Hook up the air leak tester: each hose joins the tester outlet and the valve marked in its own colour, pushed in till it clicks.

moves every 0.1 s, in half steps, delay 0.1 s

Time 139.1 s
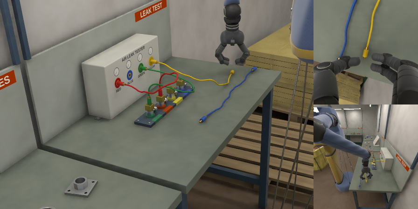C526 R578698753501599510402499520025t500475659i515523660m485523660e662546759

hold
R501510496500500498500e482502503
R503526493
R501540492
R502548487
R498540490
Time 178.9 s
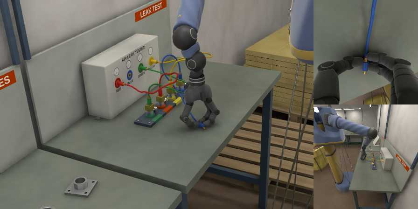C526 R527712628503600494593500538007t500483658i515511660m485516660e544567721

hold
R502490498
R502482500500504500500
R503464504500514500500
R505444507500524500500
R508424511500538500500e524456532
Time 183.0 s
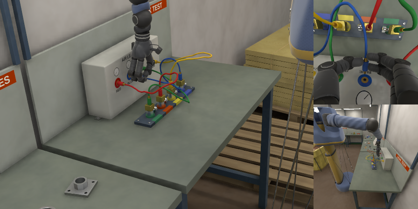C526 R473680679493600505449501414007t500483658i515511660m485516660e554546734

R481490509
R483494507500500498500
R487500506
R489500506
R490496504
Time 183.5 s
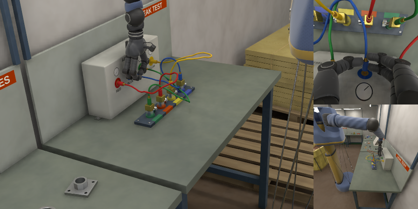C526 R468679682495600504449501414007t500483658i515511660m485516660e552545733

hold
hold
Rt500513493i500489494m500490495
hold
R498496498
R492496503
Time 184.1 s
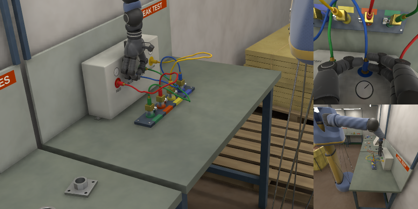C526 R466679683495600504449501414007t500484658i515511660m485516660e552546732

R483496509
R478494512e486496490
R476494514
hold
hold
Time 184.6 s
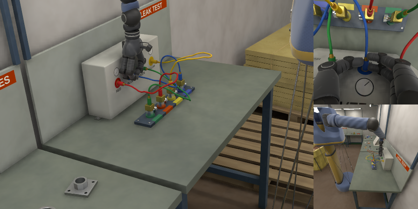C526 R464679684496600504450501414007t500484658i515511660m485516660e550545731

R494494503
R508494497
R509494494
hold
hold
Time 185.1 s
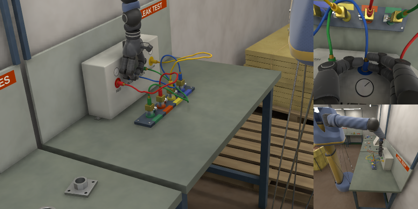C526 R465679684495600504449501414007t500484658i515511660m485516660e551545732

R502494498i500489494
R498496500t500508495i500494496m500494496
Rt500498500i500504499m500501499
Rt500492502i500510500m500506500
Rt500491502i500511500m500507500
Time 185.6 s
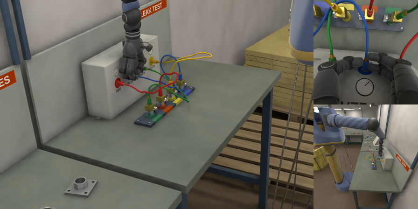C526 R465679684495600504449501414010t500483658i515514660m485518660e551545732

R502494498t500493500i500509500m500506500
R503488495t500497499i500504500m500505500
R505478495t500500499
R508468501m500501500
R514462508500498500500m500499500
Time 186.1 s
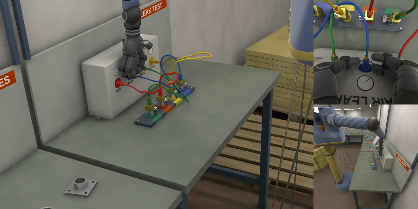C526 R465676684495600504449501414026t500475659i515523660m485525660e551544732

R523466527500494500500m500498500
R530474544500492500500e535480527
R533486553500490500500
R532496555500490502500
R529506550500490502500
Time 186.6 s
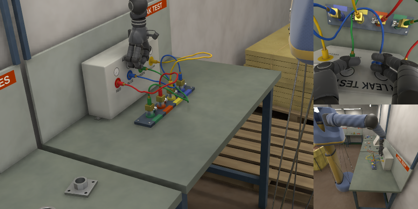C526 R472670695494600504455501411025t500475659i515523660m485523660e560538739

R523510539502490500500
R516510524502492500500
R508506511500494500500
R505502505
hold
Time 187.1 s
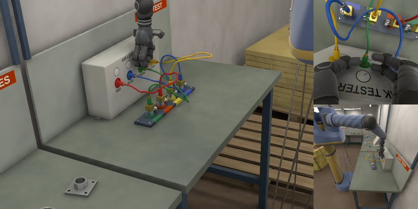C526 R476673703494600503462501407025t500475659i515523660m485523660e568539744

hold
hold
R502504498
R501514496
R499520496e493510495
R500520498t500504500i500496500m500496500
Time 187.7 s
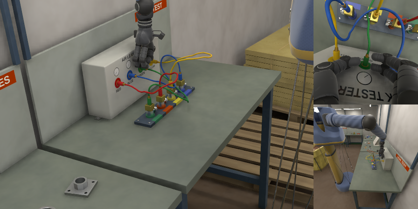C526 R476675703494600503462501408025t500475659i515523660m485523660e568541744

R500514498t500505500i500495500m500495500
R500510498m500495500
Rt500504500i500495500m500495500
Ri500495500m500495500
Rt500503500i500495500m500499500
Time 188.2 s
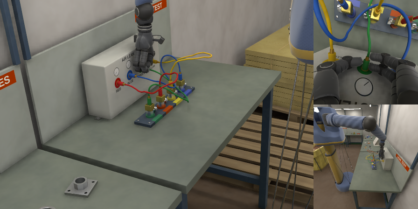C526 R476679703494600503462501408015t500480659i515518660m485518660e567542743

Rt500504500i500495500m500501500
Rt500500499i500499499m500499499
Rt500504497i500495498m500494498
Rt500509494i500491495m500490496
Rt500512493i500488494m500488495
hold
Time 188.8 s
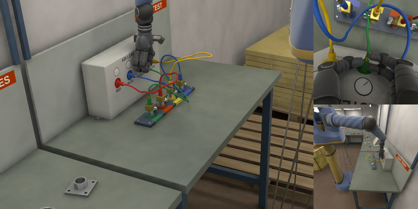C526 R476679703494600503462501408008t500484658i515515660m485515660e567542743

R502496498
Rt500511493
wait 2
R496496501
R489496506
R483496509
R480496512
R478496512
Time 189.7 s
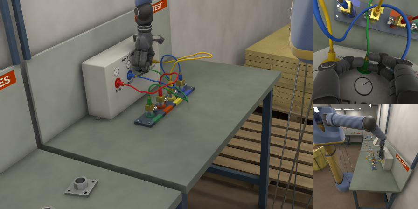C526 R476679703494600503462501407007t500484658i515514660m485514660e566543742

R482496511
R496496503
R508496497
R509496494
hold
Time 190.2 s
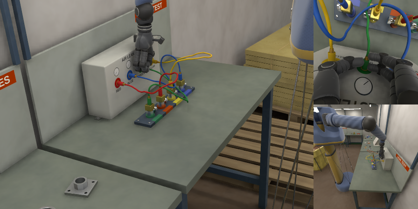C526 R476679703493600503462501408007t500484658i515514660m485514660e567543743

hold
R502496498t500511494
R498496498t500507496i500494497m500494497
Rt500498500i500502499m500502499
Rt500492502i500508500m500508500
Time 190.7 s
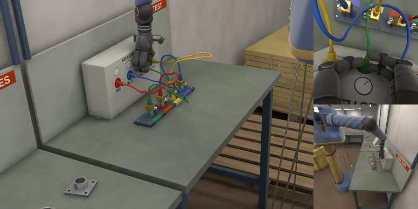C526 R476679703494600503462501408007t500484658i515514660m485514660e567543743

Rt500491502i500509500m500509500
R502494498t500492501m500508501
R504486497t500497499i500503500m500503500
R506478497e505488503
R510468500e509482507
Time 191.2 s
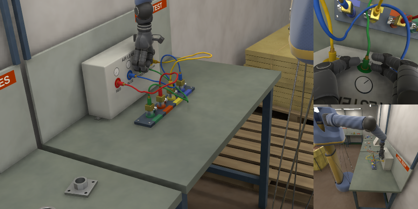C526 R476678704494600503462501408026t500475659i515523660m485524660e567542743

R514460508e518480511
R522466525
R529474542
R535488553
R536496557
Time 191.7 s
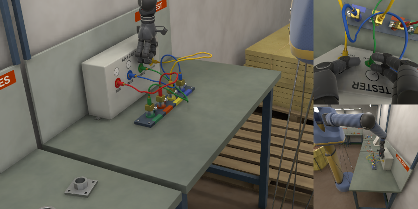C526 R480670709494600503462501408025t500475658i515523660m485523660e574537747

R530506548
R524510536e524504510
R516510524e513504506
R510506512e507504503
hold
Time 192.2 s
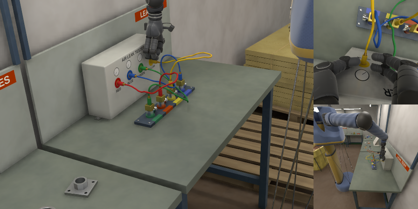C526 R487672721494600503462500408025t500475658i515523660m485523660e583537751

R502496500
hold
hold
R501504496
R501512496
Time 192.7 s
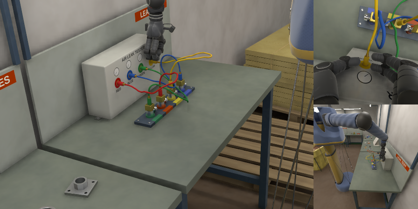C526 R488673722494600503462501408025t500475658i515523660m485523660e584537752

R501518496
R499520496t500506500i500496500m500496500
R500516498t500507500i500495500
R500508498i500495500m500496500
R500502498t500503500i500495500m500496500
